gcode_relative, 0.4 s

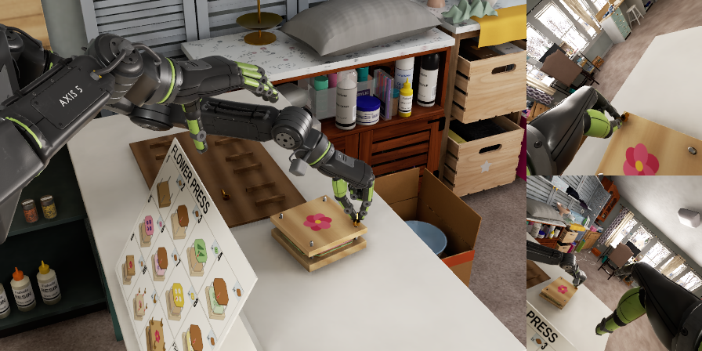R 451 -119 417, 36 22 -91, 78 46 42, 96, tips 15 -12 123, 21 106 124, 4 107 125, -13 107 122, -28 105 102. L 696 86 72, 13 -3 -99, -96 26 -13, 0, tips 17 -41 124, 17 -53 126, 6 -45 63, -10 -43 56, -22 -41 51. Base. Camera 410 -984 870, 8 84 -54, 99 -12 -4

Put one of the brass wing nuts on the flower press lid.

T1 G91 G1 X0.3 Y-0.3 Z-0.2
T2 G91 G1 X1.2 Y0.9 Z1.3
